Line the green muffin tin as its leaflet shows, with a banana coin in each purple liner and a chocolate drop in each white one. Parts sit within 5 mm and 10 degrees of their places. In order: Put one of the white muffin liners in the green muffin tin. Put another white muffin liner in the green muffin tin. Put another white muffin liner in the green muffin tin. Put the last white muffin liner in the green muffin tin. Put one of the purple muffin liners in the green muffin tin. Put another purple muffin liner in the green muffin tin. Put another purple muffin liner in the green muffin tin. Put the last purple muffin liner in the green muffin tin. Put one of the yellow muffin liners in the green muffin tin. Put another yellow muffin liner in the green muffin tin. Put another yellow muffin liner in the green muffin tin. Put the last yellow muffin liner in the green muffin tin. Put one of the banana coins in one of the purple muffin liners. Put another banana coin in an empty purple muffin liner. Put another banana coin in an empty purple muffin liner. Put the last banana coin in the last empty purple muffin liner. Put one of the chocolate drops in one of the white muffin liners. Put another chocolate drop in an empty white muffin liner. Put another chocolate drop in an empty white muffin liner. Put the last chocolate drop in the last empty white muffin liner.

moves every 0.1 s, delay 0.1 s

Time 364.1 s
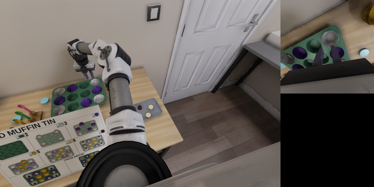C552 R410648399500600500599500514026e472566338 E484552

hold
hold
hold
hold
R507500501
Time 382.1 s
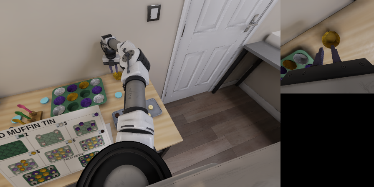C552 R450652419499600500600501507025e489572340 E484552

R507511506
R503506503
R501502501
hold
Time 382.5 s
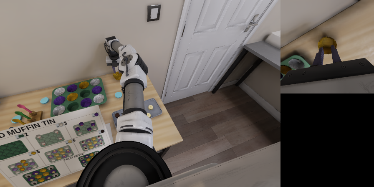C552 R453656421499600500600501507025e488577340 E484552

hold
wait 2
R500507500
R499514500
R499516500500500499500
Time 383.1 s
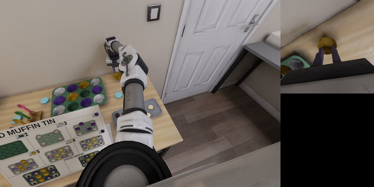C552 R453657421499600500600501507025e488577340 E484552

R500513500
R501509500
R500506500500500500511
hold
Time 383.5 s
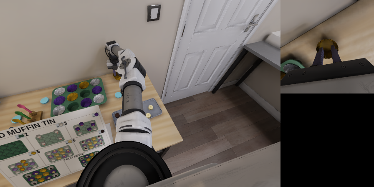C552 R453663421500600500600500507025e486581340 E484552

hold
hold
hold
hold
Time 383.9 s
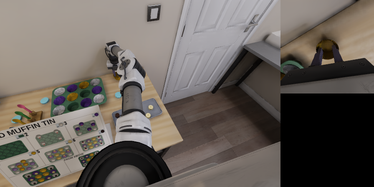C552 R452663421500600500600500507035e485582340 E484552

hold
hold
R500493500
R500485500
R500478500
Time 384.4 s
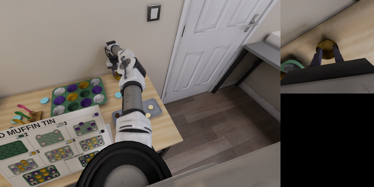C552 R452661421500600500600500507035e486581340 E484552

R499475498e507478500
R495469493e509472499
R488468486
R479475476
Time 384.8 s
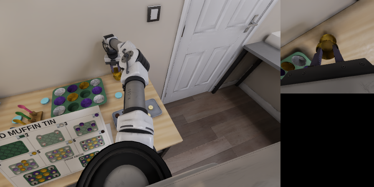C552 R450648418500600500600500507035e490569340 E484552

R473483469
R469493463
R468499462
R467503462
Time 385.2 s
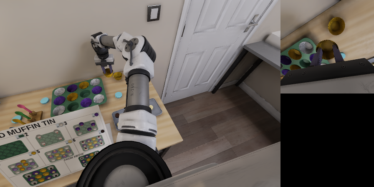C552 R438643405500600500600500507035e493560339 E484552

R467504463
R467504462e494495499
R467505463e494498499
R467506463
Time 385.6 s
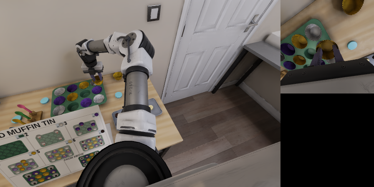C552 R422645387500600500600500507035e491555337 E484552

R468506463
R467506462
R468507463
R468507463
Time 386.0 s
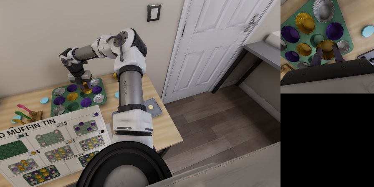C552 R408648371500600500600500507035e483554337 E484552

R468507463
R470506466
R474506471e478498496
R480507478
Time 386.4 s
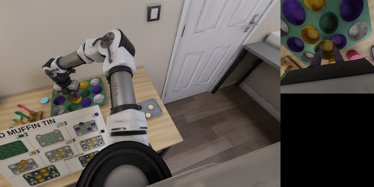C552 R394651356500600500600500507035e473554336 E484552

R486506485
R492504491
R496503495
R499501498
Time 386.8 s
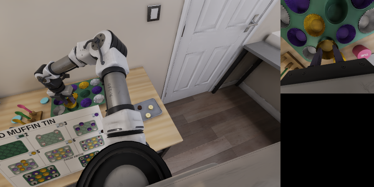C552 R390653352500600500600500507035e469555335 E484552

R500500499
hold
hold
hold
R499506500
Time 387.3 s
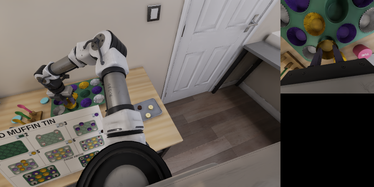C552 R390653351500600500600500507035e470555335 E484552

R498512500
R499518500
R500519501
R500517500
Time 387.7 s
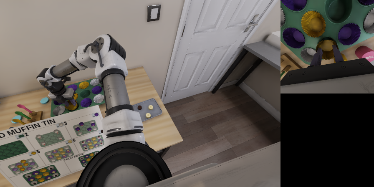C552 R390660351500600500600500507035e468559336 E484552

R499512500
R500508500
R500505500
hold
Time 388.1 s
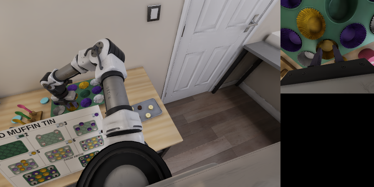C552 R390664351500600500600500507035e467562336 E484552

R500501501
R500500500500500500491
R500500500
R500500500
hold
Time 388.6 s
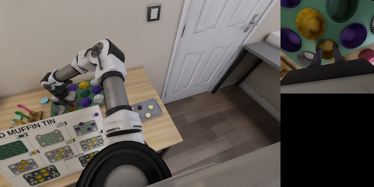C552 R390664351500600500600500507034e467562336 E484552

hold
hold
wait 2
R500493500
R501485501
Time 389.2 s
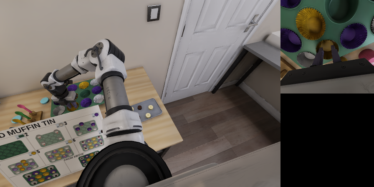C552 R390663351500600500600500507026e467561336 E484552

R505480505
R510480511
R518484520
R526490529
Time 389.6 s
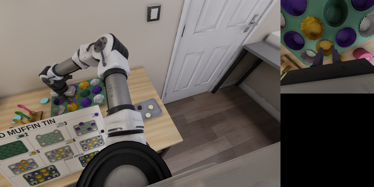C552 R394655356500600500600500507026e473557336 E484552

R531493535
R534494538
R535495539e523500502
R535495540e520500501
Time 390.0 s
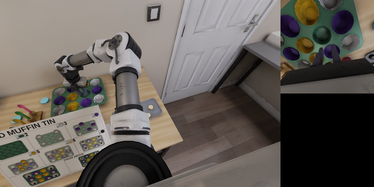C552 R409652372500600500600500507026e483557338 E484552

R535495540
R534495540
R534496540
R535497540
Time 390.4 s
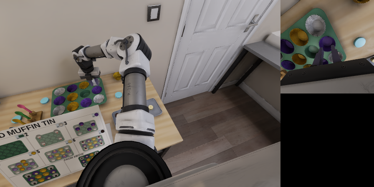C552 R424650390500600500600500507026e491559338 E484552

R535497540501500500500
R535498539
R535499539
R534501539
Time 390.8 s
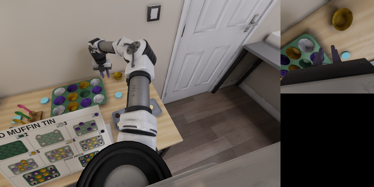C552 R438649405500600500600500507026e494563339 E484552

R530506536
R525512530
R517515520
R509515511
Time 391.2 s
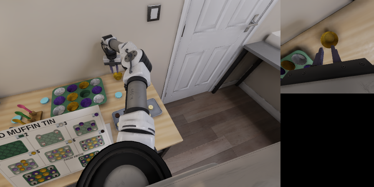C552 R451653419500600500600500507026e490575340 E484552

R504511505
R502506503
R501503502
hold
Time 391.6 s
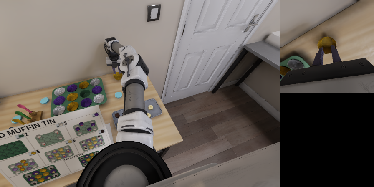C552 R453657421500600500600500507026e488578340 E484552

hold
hold
hold
R499508500
R498515500
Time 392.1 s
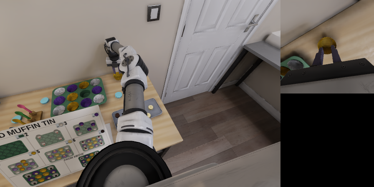C552 R453658421500600500600500507026e488579340 E484552

R498517500
R500514500
R500510500
R500506500500500501510
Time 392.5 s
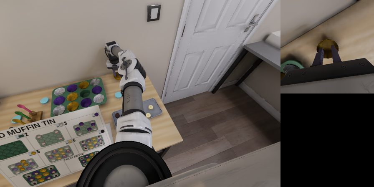C552 R452664421500600500600500507026e486582340 E484552

R500503500
hold
hold
hold
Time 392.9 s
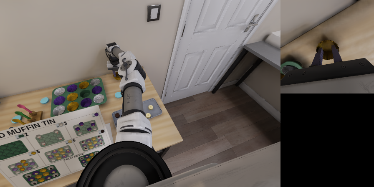C552 R452665421499600500600501507034e486583340 E484552

hold
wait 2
R500493500
R500486500
R500479499
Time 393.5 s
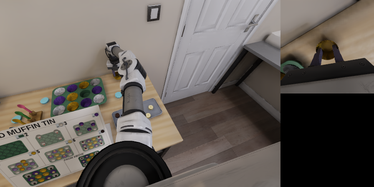C552 R452662421499600500600501507034e487581340 E484552

R499474498
R495468496
R490466491e505472500
R481470482
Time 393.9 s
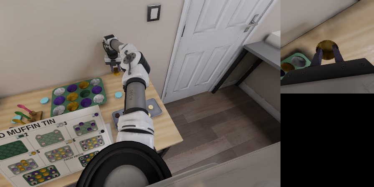C552 R450649419499600500600501507034e490572340 E484552

R472478475
R467489470499500500500
R465498468
R463503468
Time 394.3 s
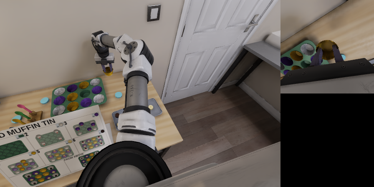C552 R438643409500600500600500507034e492564339 E484552

R463504468
R464506468
R464508468
R465510468
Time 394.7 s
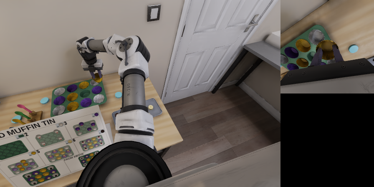C552 R422645395500600500600500507034e488560339 E484552

R465510469e481496498
R468510472e481498498
R471510475
R479509481
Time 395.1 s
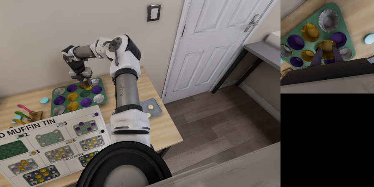C552 R406650381499600500600501507034e479560338 E484552

R486508487
R492505493
R495503496
hold
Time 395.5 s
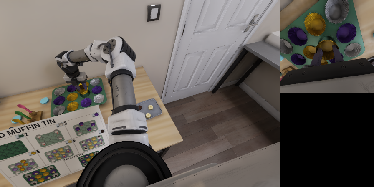C552 R401652377499600500600501507034e476561338 E484552

hold
R500500500
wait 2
R501506501500500499500
R501513501
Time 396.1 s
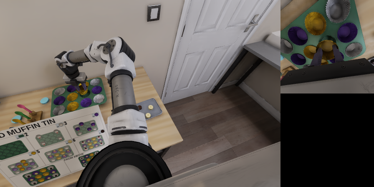C552 R401652377499600500600501507034e476561338 E484552

R501518501
R501520500
R500518500
R500513500
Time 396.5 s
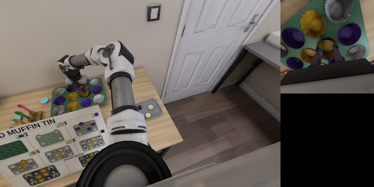C552 R402660377500600500600500507034e474566338 E484552

R500508500
R500505500
hold
hold
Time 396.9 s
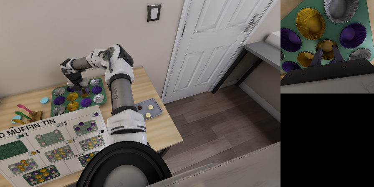C552 R402664377500600500600500507034e474568339 E484552

R500500500500500500492
hold
hold
hold
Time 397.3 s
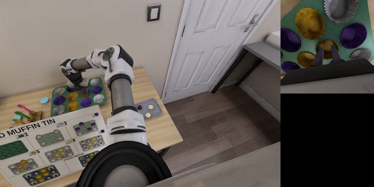C552 R402664377500600500600500507026e474568339 E484552

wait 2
R500494500
R501486500
R505480498
R512480495
